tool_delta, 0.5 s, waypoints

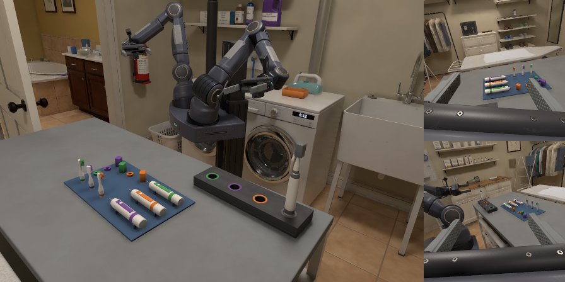R -362 168 1458, 41 7 -91, -91 8 -41, 110. L 100 220 948, -72 8 -68, -66 21 72, 110. Base. Camera 502, 1 40 92, 100 -3 0

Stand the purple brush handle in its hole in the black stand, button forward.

R500500500 L522396584527462541500
